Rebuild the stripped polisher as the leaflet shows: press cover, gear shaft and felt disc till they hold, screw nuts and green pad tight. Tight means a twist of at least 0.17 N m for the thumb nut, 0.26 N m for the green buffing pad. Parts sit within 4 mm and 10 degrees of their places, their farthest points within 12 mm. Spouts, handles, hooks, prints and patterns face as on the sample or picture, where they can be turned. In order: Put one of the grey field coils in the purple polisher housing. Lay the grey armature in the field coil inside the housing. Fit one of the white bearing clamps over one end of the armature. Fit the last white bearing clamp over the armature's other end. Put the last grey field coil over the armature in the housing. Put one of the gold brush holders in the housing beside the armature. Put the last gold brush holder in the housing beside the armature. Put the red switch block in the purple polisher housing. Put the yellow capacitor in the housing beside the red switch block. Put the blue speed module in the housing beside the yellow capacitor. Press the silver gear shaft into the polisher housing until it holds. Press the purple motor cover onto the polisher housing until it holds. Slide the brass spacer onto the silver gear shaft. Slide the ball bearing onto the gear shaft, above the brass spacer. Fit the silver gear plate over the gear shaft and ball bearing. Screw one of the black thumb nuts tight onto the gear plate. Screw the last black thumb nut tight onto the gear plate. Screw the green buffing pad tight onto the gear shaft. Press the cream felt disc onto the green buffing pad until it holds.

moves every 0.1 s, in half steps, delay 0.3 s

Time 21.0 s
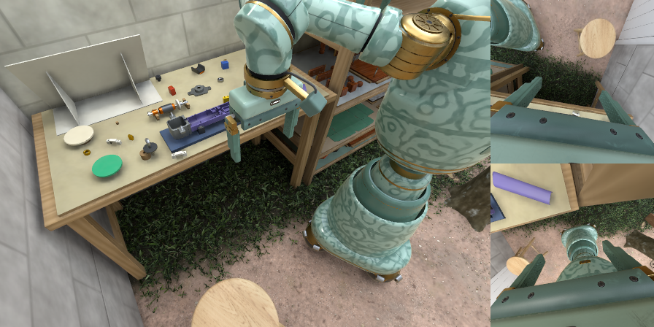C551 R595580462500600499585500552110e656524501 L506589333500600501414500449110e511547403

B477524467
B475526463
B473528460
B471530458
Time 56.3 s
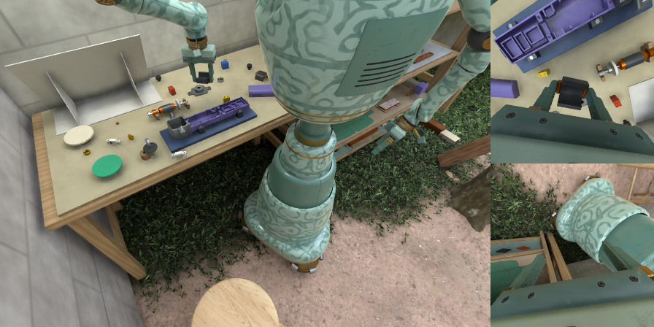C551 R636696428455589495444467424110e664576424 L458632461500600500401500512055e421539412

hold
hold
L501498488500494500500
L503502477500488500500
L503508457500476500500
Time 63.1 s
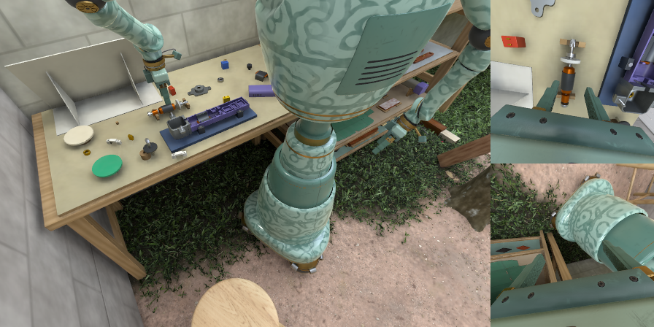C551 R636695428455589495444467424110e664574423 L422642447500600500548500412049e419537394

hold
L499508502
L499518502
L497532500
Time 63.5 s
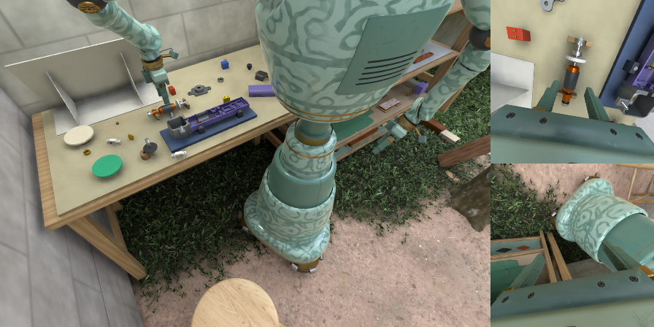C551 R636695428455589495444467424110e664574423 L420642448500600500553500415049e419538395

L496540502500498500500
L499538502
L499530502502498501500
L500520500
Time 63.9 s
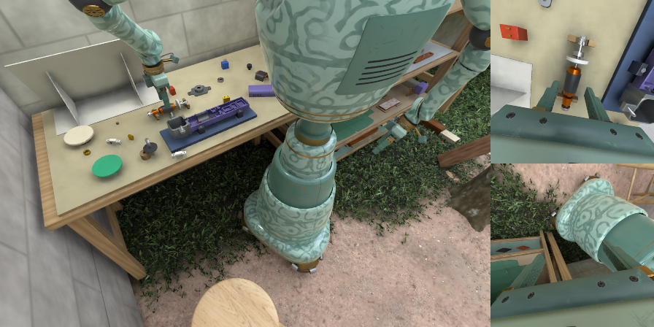C551 R636695428455589495444467424110e664574423 L420648448500600500553500415049e419540397

L500510500
hold
L500500500500500500476
hold
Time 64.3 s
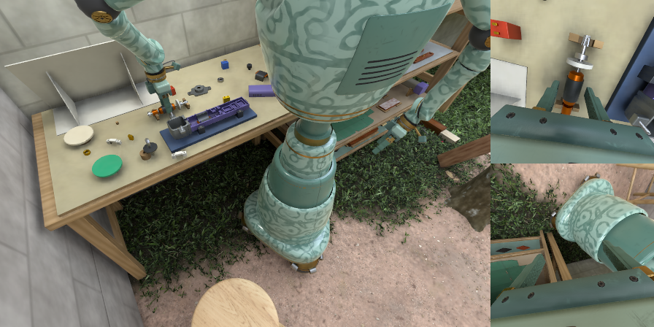C551 R636695428455589495444467424110e664574423 L420654448500600501554501416049e421544400

hold
hold
L500498500
L500490500500500500492
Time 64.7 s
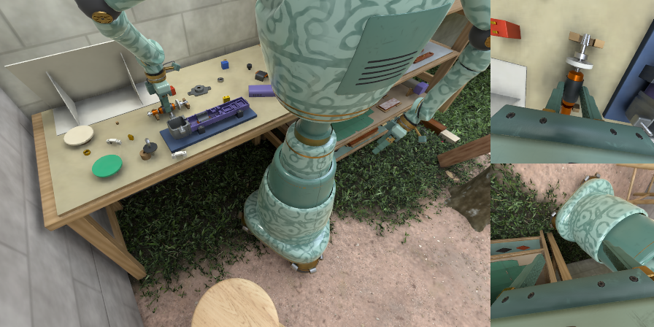C551 R636695428455589495444467424110e664574423 L419654448500600501554501416031e421544400

L500476500
L500456500
L503436500500502500500
L507422498500510500500
L510414497500520500500
L515418494498532499500
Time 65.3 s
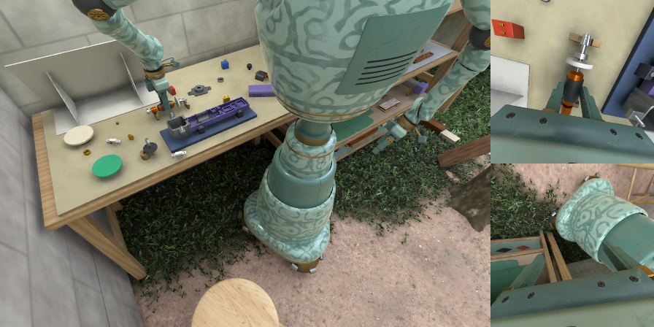C551 R636695428455589495444467424110e664574423 L419649448500600501554501416031e420542398

L520426490500542497500
L524446488500548497500
L524464488500554497500
L526482489498556499500
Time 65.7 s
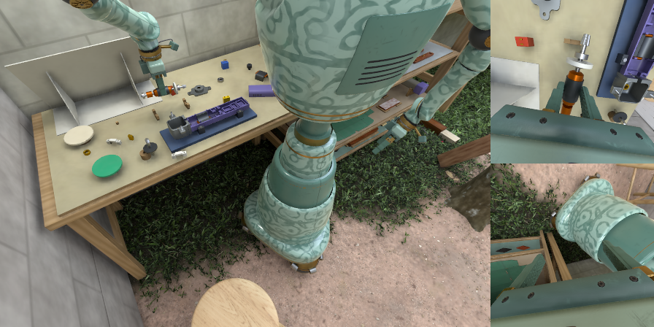C551 R636695428455589495444467424110e664574423 L421632447499600501541501409031e418533389

L527494488500556500500
L527500485501558498500
L527502485500558497500
L525502487498558499500
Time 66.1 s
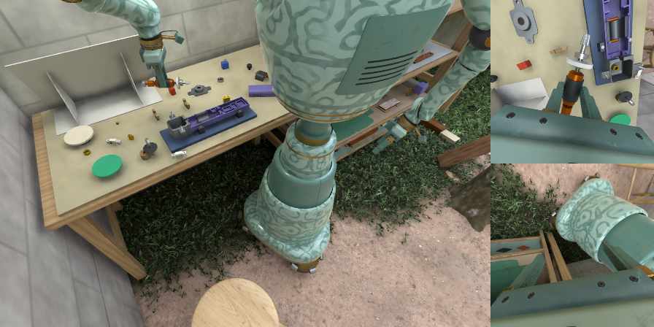C551 R636695428455589495444467424110e664574423 L427623445501600500502500400031e418529384

L527502488498556499500
L528502486498556499500
L527500485501558498500
L525500487501558498500
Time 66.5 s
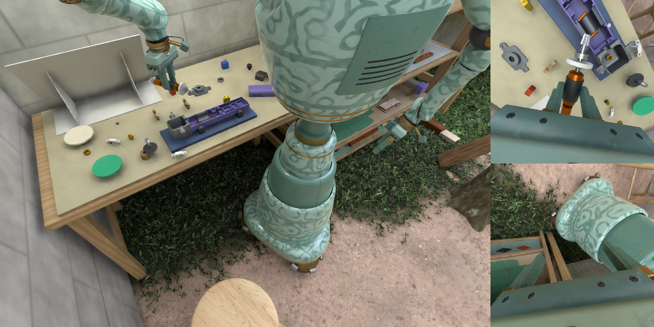C551 R636695428455589495444467424110e664574423 L432624442501600500463501407031e418529383

L527502485498558499500
L528502486498558499500e500500507
L527502488500556500500e500498507
L525500487500556500500
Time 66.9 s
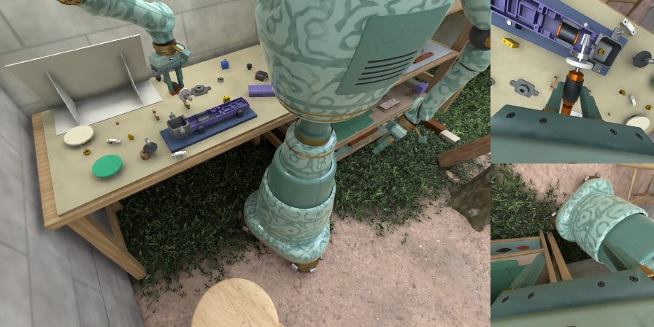C551 R636695428455589495444467424110e664574423 L437625439501600500427501432031e418530382

L525500484498558499500
L527502485498558499500
L525502487500558500500
L525500487500558500500
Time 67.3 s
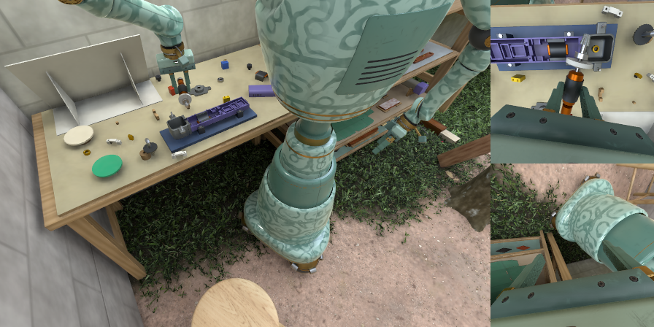C551 R636695428455589495444467424110e664574423 L444626436501600499403500476031e418530382

L525500487498556499500
L525502487499556502500
L527504488499556502500
L525508487500556500500
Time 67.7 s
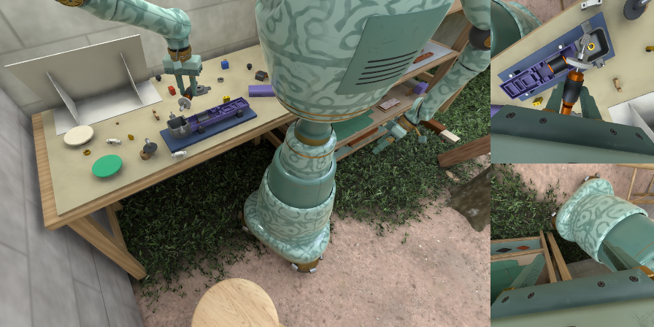C551 R636695428455589495444467424110e664574423 L450627433500600499402500521031e418531383

L525512487500556500500
L521518489500550500500
L517522491500542500500
L513522493500530500500
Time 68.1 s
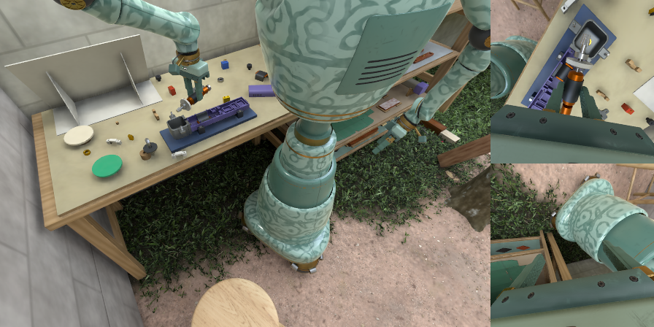C551 R636695428455589495444467424110e664574423 L455629430498600499420500560031e419533384

L509518494499518502500
L504512498
L503506500500502500500e499500512
hold
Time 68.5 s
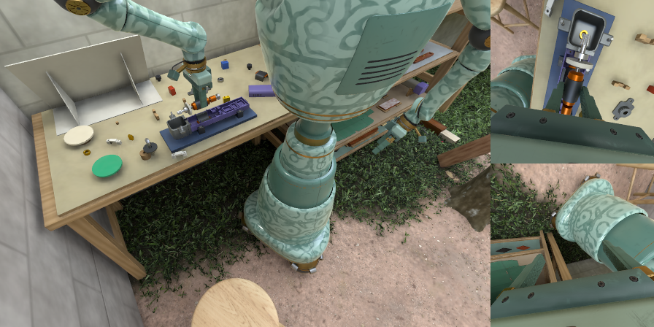C551 R636695428455589495444467424110e664574423 L459634428498600499444499583031e419536387

hold
hold
L499500502
L499502502500498500500
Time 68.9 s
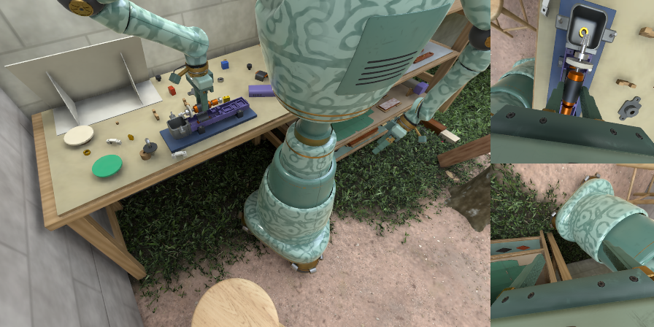C551 R636695428455589495444467424110e664574424 L460636427497600499447499585031e419537389

L499504502
L500506500
L500514500
L501522498
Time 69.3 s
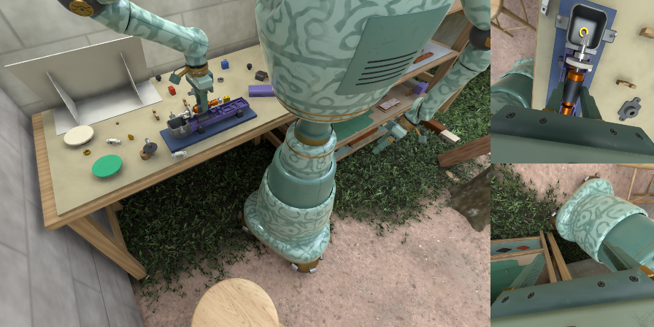C551 R636695428455589495444467424110e664574423 L460637428497600499446499584031e419537389

L501526498
L500526500
L500522500
L500516500
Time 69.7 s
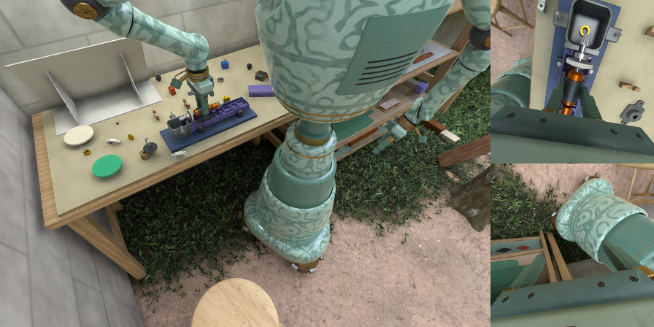C551 R636695428455589495444467424110e664574423 L460641428497600499446499584031e419540391

L500510500
L500506500
hold
hold
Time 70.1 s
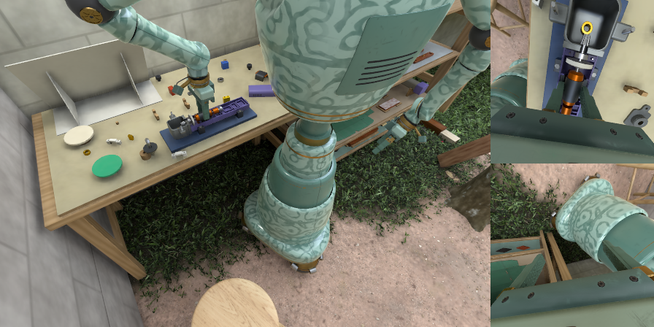C551 R636695428455589495444467424110e664574423 L460647428497600499446499584031e420543393

L501502498500500500510
L501502498500500500508
hold
L500494500
L500480500
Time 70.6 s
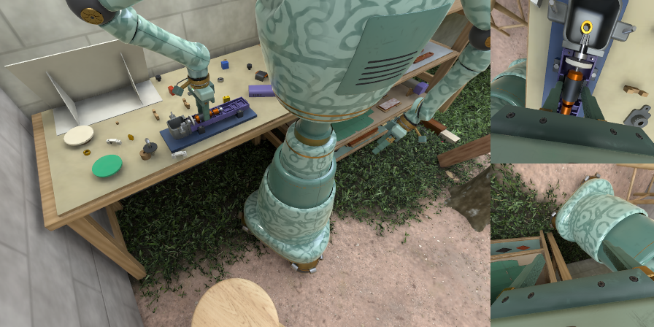C551 R636695428455589495444467424110e664574423 L460647428497600500446499584041e420543393

L497462500
L493448500500498500500
L481446495500492500500
L463454489500488500528
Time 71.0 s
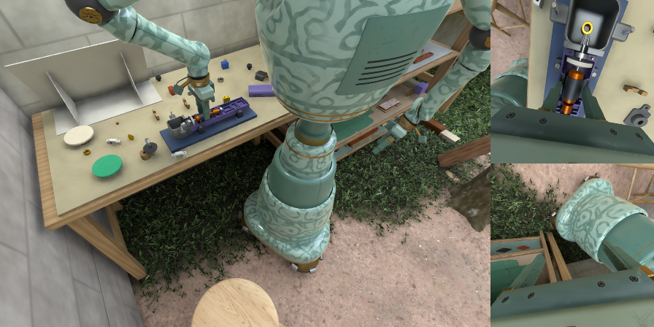C551 R636695428455589495444467424110e664574424 L460645428498600499446499584039e420542393

L439472484500482497500
L419488481501474498500
L406500478500470500500
L401504478500468500500
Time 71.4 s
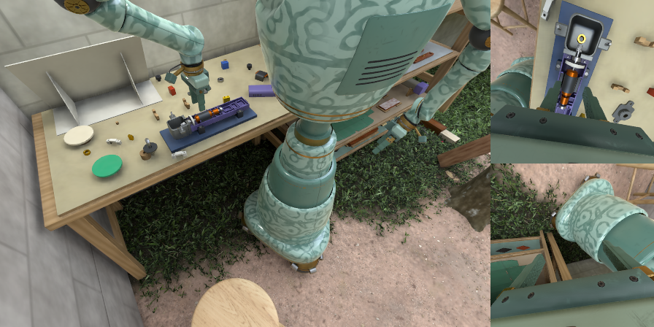C551 R637695428455589495444467424110e664574423 L457635427497600499443499582042e419534384

L400506476501466498500
L398510475501466498500
L398516475502468501500
L400520476502470501500
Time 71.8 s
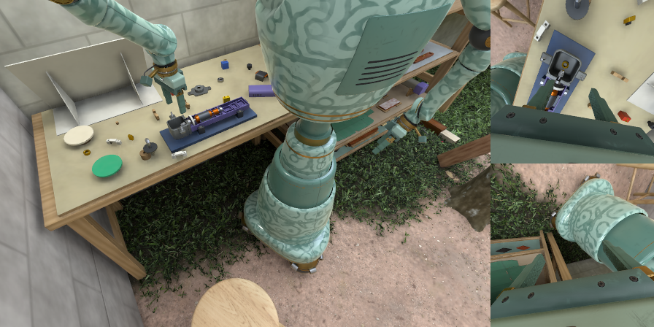C551 R636695428455589495444467424110e664574423 L438633423499600499428500569067e420527374

L401526478500468500500
L401530478500468500500
L403532476502470501500
L404530477502470501500
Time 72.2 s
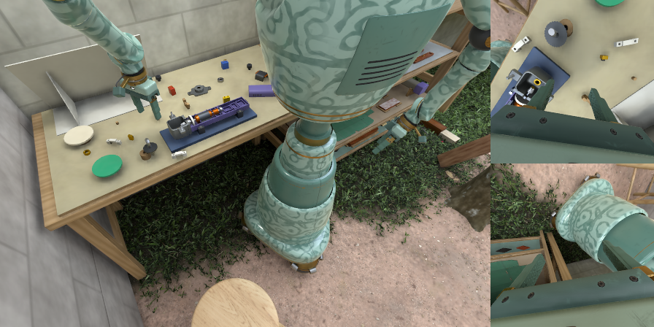C551 R636695428455589495444467424110e664574423 L413637417500600500411500546067e420525372

L415526480502472501500
L428522485502478501500e498530542
L450516490502484501500
L471510495499490502500
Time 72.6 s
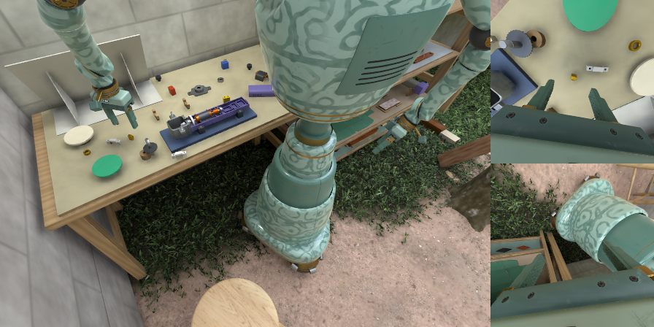C551 R636695428455589495444467424110e664574424 L391644412501600501403500524067e419531378

L490506497499496502500
L498500499
hold
L500500500
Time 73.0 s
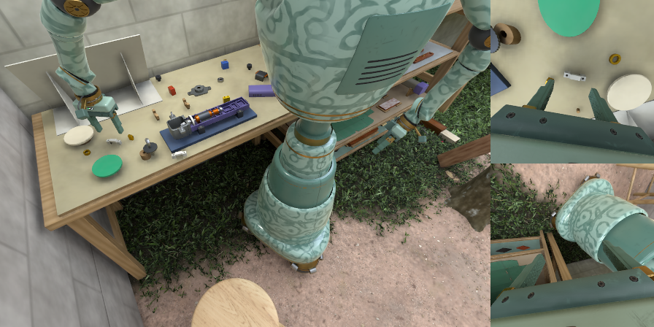C551 R636695428455589495444467424110e664574423 L380648409500600502401500511067e419537385

hold
hold
L501508498
L500518497
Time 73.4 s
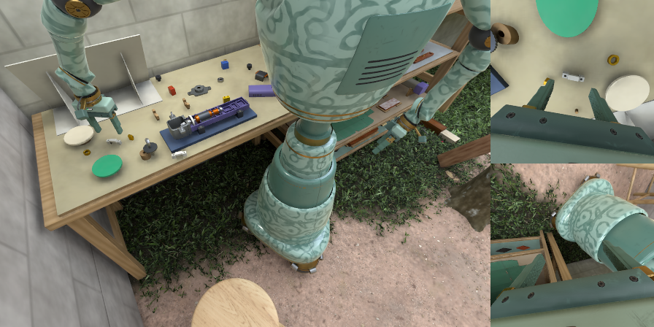C551 R636695428455589495444467424110e664574423 L379648409500600502401500510067e419537385

L498530499
L498538499
L498538499
L500530500
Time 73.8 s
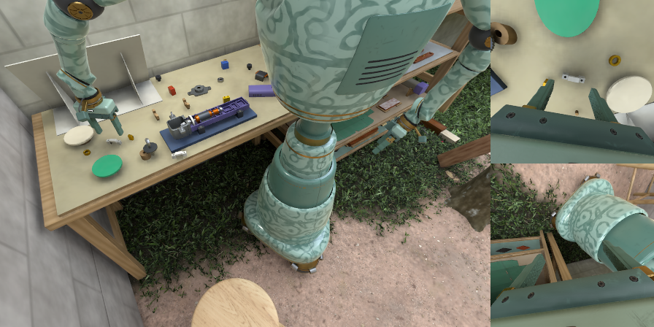C551 R636695428455589495444467424110e664574423 L379650409500600502401500510067e420539386

L500518500500498500500
L500510500
L500504500
hold
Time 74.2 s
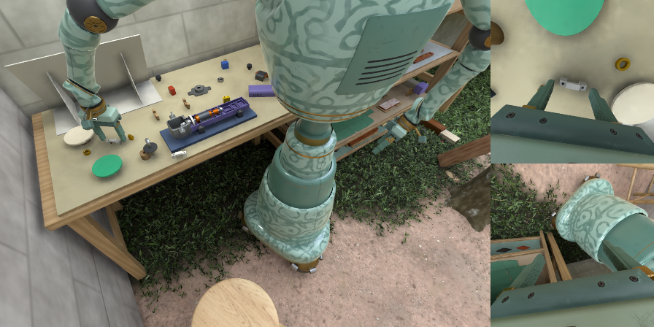C551 R636695428455589495444467424110e664574423 L379657409500600502401500510067e422547391

L498498499500500500476
hold
hold
hold
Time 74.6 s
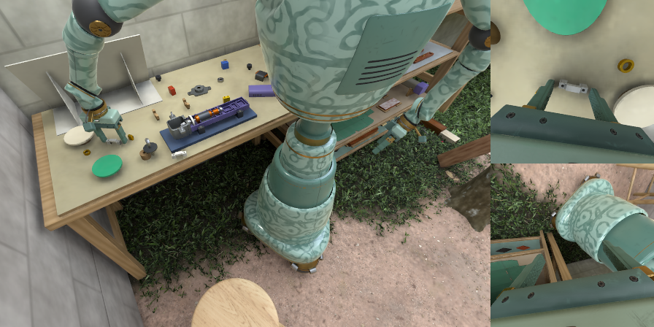C551 R636695428455589495444467424110e664574423 L379659409500600502400500510067e422549391

L500498500
L500490500500500500492
L501480498
L506464499500502500500
L509448502500504500500
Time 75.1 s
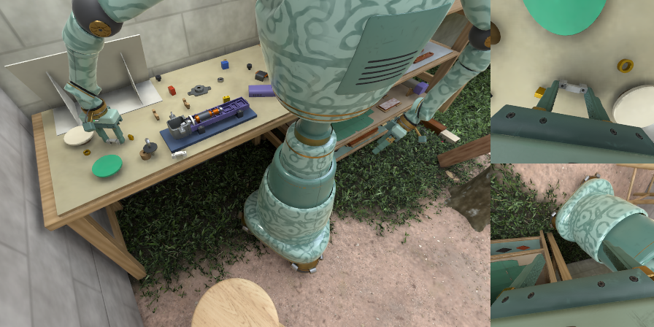C551 R636695428455589495444467424110e664574423 L379659409500600502400500510049e422549391

L526442505498510499500
L545446507500516497500
L568456509501524498500
L586464513500532500500
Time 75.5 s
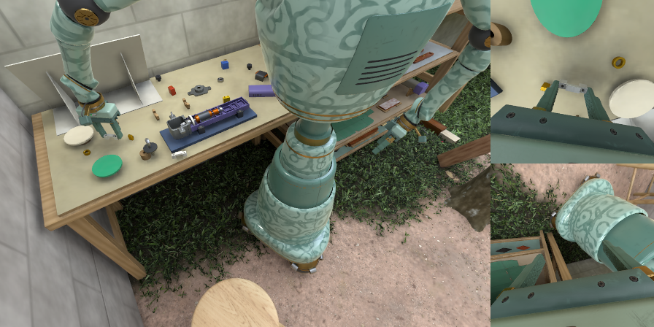C551 R636695428455589495444467424110e664574423 L379653409500600501401500511049e420540386

L595468517498536499500
L599472518500536497500
L601474519501536498500
L601476516500538497500
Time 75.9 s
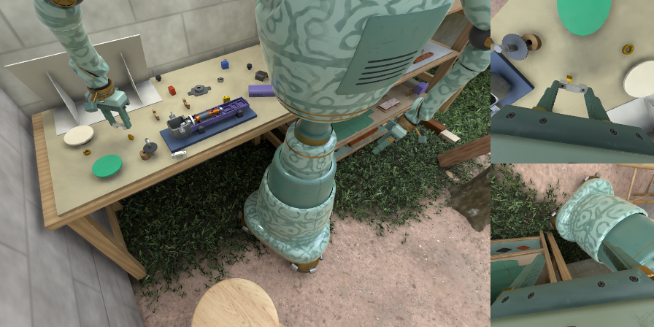C551 R636695428455589495444467424110e664574423 L394641411500600501404499529049e420528375

L601480516498538499500
L601486516500538500500
L599494515501538498500
L595502514500536497500
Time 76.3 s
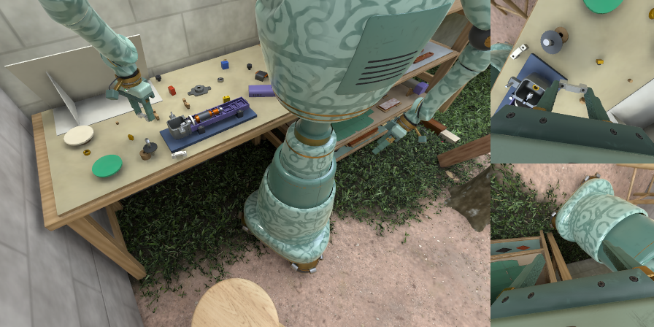C551 R636695428455589495444467424110e664574423 L415635415500600501416500555049e421523369

L582512515498530499500
L569520512500524500500
L547524508500518500500
L528524503500510500500
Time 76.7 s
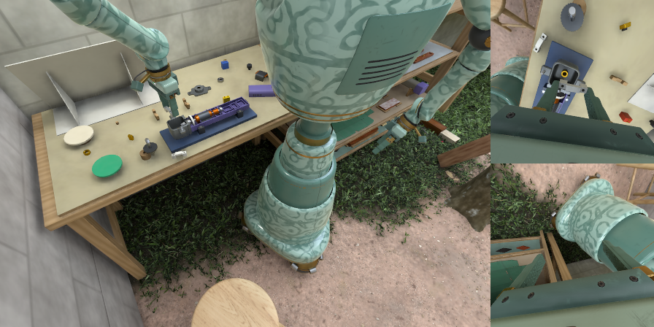C551 R636695428455589495444467424110e664574423 L435633418500600502433499574049e421525371

L512518501
L503510500
hold
L499500502500502500500
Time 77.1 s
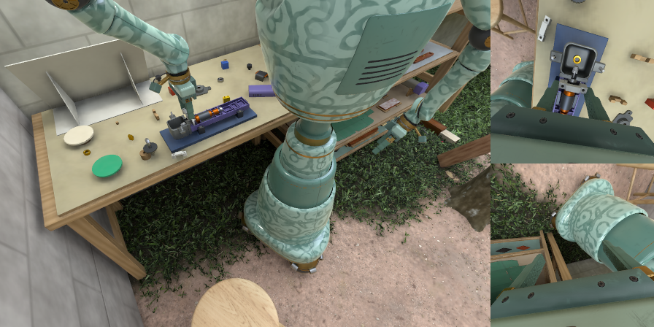C551 R636695428455589495444467424110e664574423 L448638420500600501446499584049e419531378

hold
hold
L499500502
L499502502
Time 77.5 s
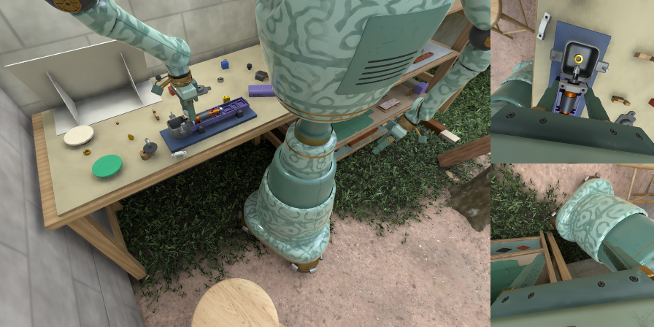C551 R637695428455589495444467424110e664574423 L449640420501600501446499584049e419532379

L500506503
L500508500
L500514500
L500520500
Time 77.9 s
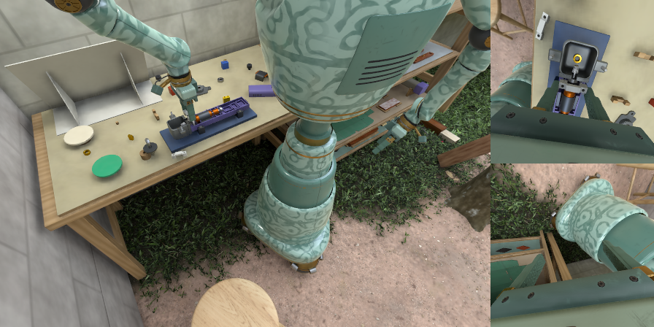C551 R636695428455589495444467424110e664574423 L448640421501600501447499585049e419533379

L500522500
L500518497
L500512500
L500508500
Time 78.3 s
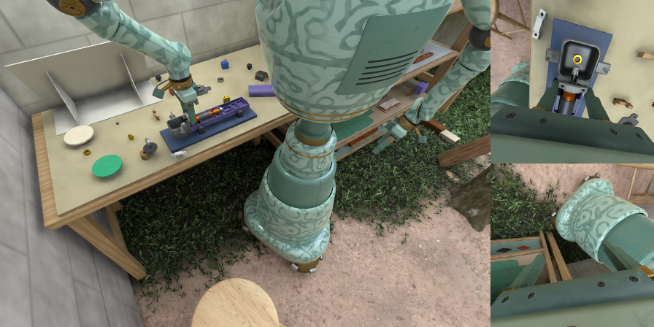C551 R636695428455589495444467424110e664574423 L448644421501600501447499585049e419535381

hold
hold
L500502500
L500500500
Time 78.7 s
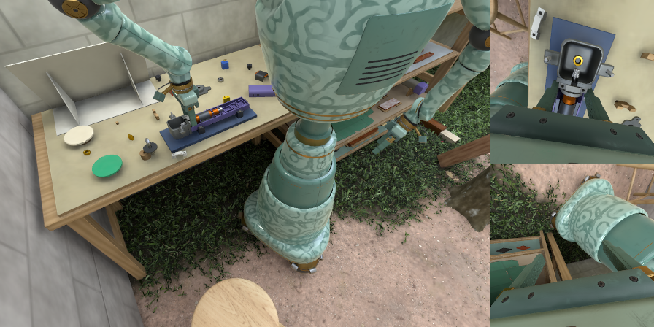C551 R637695428455589495444467424110e664574423 L448646421501600501447499585049e420536382

hold
L500500500500500500510
L500500500500500500508
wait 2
L500498500
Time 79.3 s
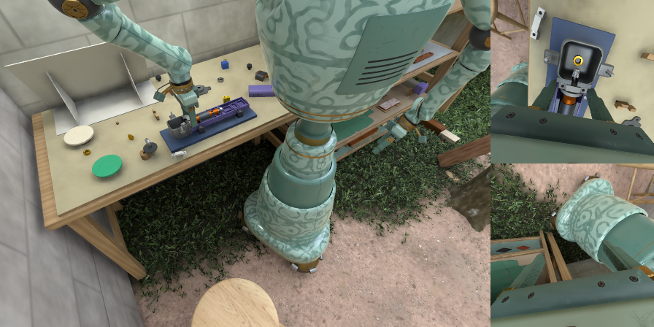C551 R636695428455589495444467424110e664574423 L448646421501600501447500585058e420536382

L500490500
L500478500
L500460500500498500500
L498446496500494500500
L497442488500486500500
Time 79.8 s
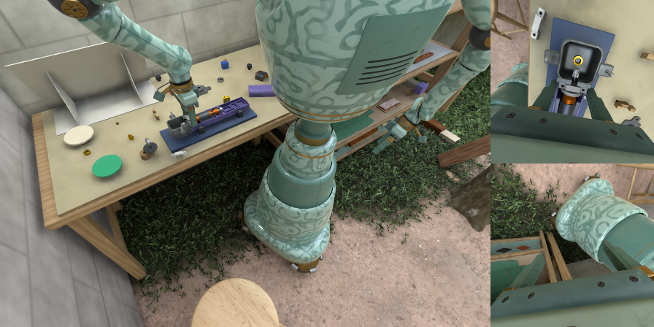C551 R636695428455589495444467424110e664574423 L448645421501600501447500585057e419536382

L496446479500476500500
L493464470500462500500
L491482463500452500511
L488496456500446500500
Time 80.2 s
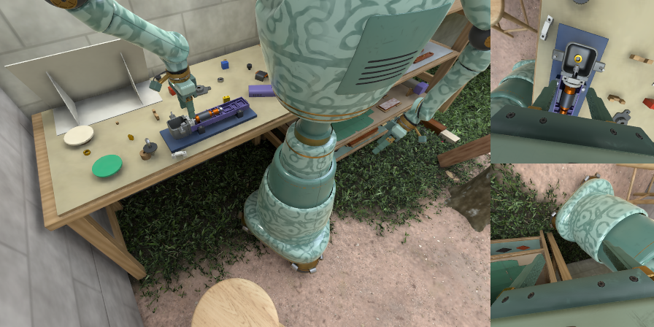C551 R636695428455589495444467424110e664574423 L448634420501600501442499582057e420529375

L487506455500444500500
Re500502500 L487510455500442500500e511486473
L488510453500442500500
L488508453500442500500
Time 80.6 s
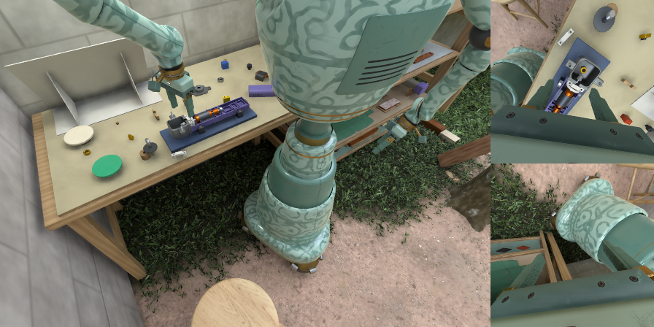C551 R636695428455589495444467424110e664574423 L446629412500600501418499558068e422522367

L488508453498442499500
L488512456498446499500
L489518459500450500500
L491528468500460500500
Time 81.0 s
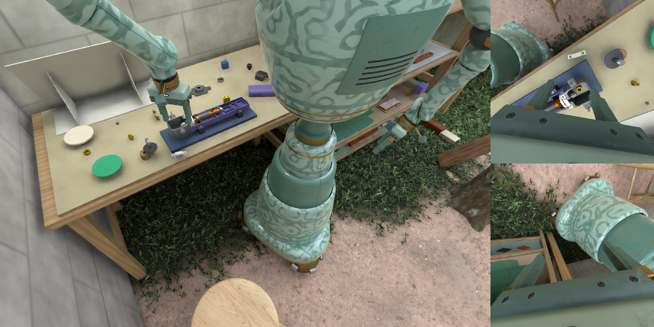C551 R636695428455589495444467424110e664574423 L443631403500600502402500522068e424519362

L494540478500472500500
L496548489500486500500
L498550496
L501538498
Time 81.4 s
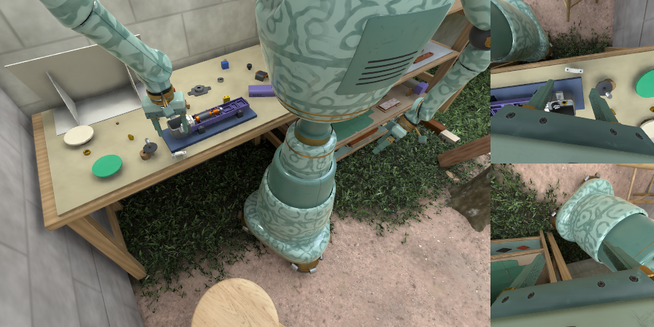C551 R636695428455589495444467424110e664574423 L441635393500600501402500482068e425518360

L501524498
L500510500
hold
L500500500
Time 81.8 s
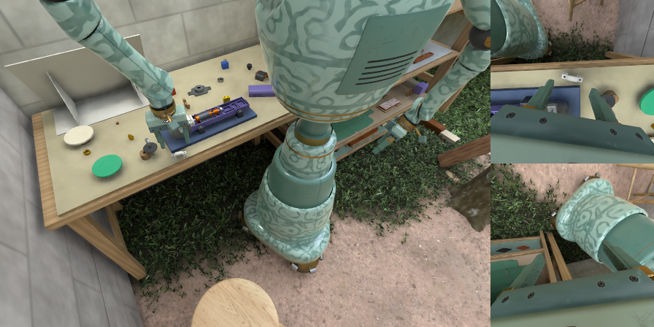C551 R636695428455589495444467424110e664574423 L440646391500600501404501472068e422525367

hold
hold
L500508500
L500518500500498500500
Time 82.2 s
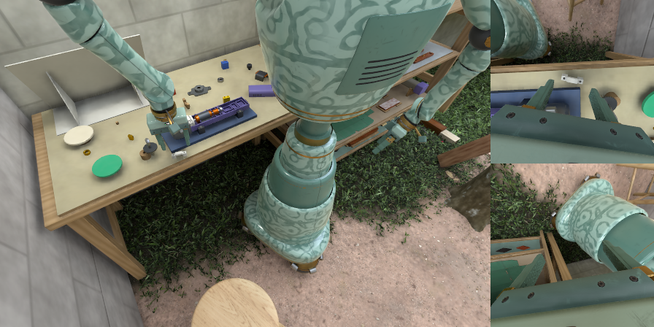C551 R637695428455589495444467424110e664574423 L440648391500600501404501473068e421526369

L501530498
L501538496499498502500e497532523
L501536498
L501530498
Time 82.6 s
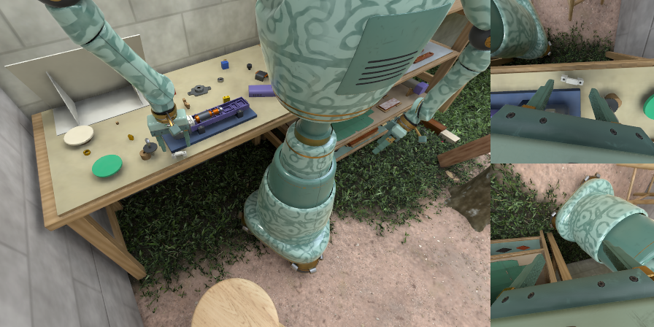C551 R637695428455589495444467424110e664574423 L440650391500600501404501472068e421528370

L500518500
L500508500
hold
L500500500500500500475
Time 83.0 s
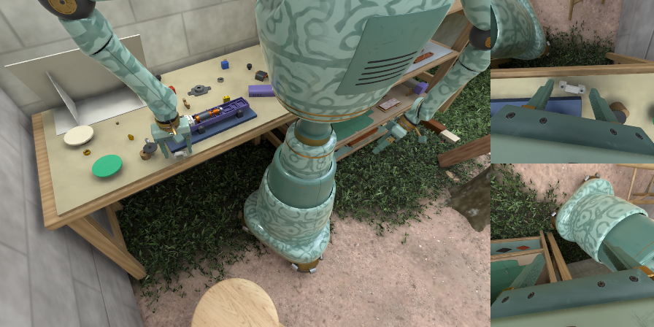C551 R636695428455589495444467424110e664574423 L441657391500600501404500471068e421535375

hold
hold
hold
hold
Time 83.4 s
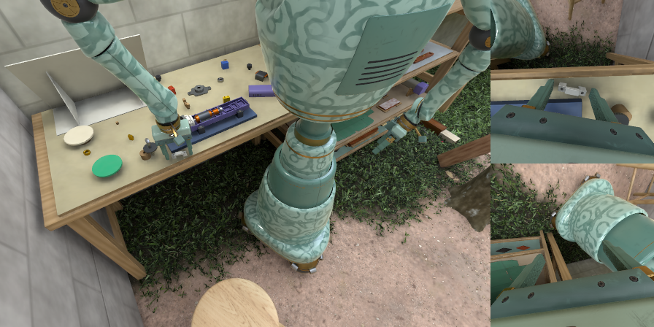C551 R637695428455589495444467424110e664574423 L441659391500600501404500471068e421536376

L500492500500500500492
L500480500
L502462501
L502446501
